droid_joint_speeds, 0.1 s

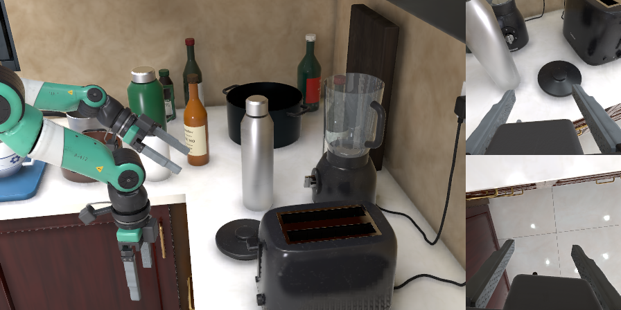R joints -25 34 21 0 -55 25, 334 -41 112, 0 0 -100, 0 -100 0, 80. L joints 26 -13 86 -133 31 119, 359 268 204, 81 -4 -59, -5 -100 0, 80. Torso joints 625. Base. Camera 605 -780 799, -10 87 -48, 99 10 -3

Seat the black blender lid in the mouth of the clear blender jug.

[0.02, -0.05, 0.09, -0.01, -0.05, -0.01, 0.00, -0.03, -0.01, 0.00, -0.01, -0.03, 0.03, 0.00, 0.000, 0.015, 0.121, -0.55]
